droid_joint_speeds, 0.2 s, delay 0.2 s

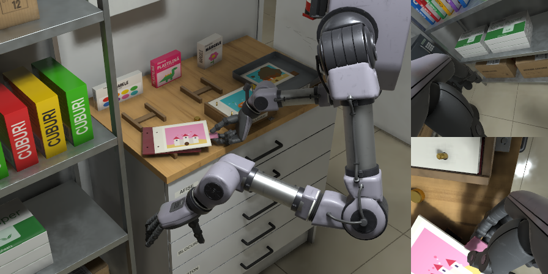R joints -21 2 99 15 -43 154, 394 -262 46, 91 29 -28, -26 -12 -96, 10, tips 15 35 124, 22 60 125, 5 60 125, -11 40 66, -27 37 59. L joints -20 23 123 14 -65 14, 381 348 179, 0 0 -100, -100 0 0, 96, tips 15 12 123, 26 -105 124, 5 -106 125, -16 -106 122, -40 -102 103. Torso joints 781. Base. Camera 118 1356 1239, 15 -79 -59, -98 -18 0

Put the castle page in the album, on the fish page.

[-0.02, -0.01, -0.01, 0.02, 0.07, -0.06, 1.00, 0.008, 0.020, -0.025, -0.002, -0.018, -0.012, 0.000, -0.013, -0.013, 0.000, -0.002, -0.013, -0.001, 0.003, -0.005, 0.00, 0.01, 0.00, 0.00, 0.00, 0.00, 0.00, 0.000, 0.000, 0.000, 0.000, 0.000, 0.000, 0.000, 0.000, 0.000, 0.000, 0.000, 0.000, 0.000, 0.000, 0.000, 0.000, 0.000, 0.000, 0.00]
